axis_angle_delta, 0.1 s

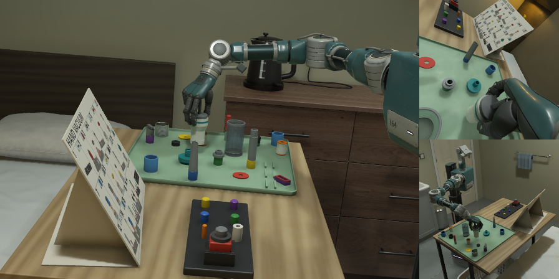R 472 -520 114, 0 0 -100, 77 64 0, 51, tips 15 14 125, 24 80 125, 7 79 125, -10 42 56, -22 42 51. Base. Camera 880 1192 615, -24 -92 -31, -97 23 7

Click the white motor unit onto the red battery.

position: 0.5 3.0 5.1; rotation: 0.91 0.21 -0.36 0.1; gripper: 3.6; thumb: 0.3 3.3 -0.8; index: -0.1 -1.7 -0.3; middle: -0.1 -1.8 -0.5; ring: 0.0 0.0 0.1; little: 0.1 0.0 0.0
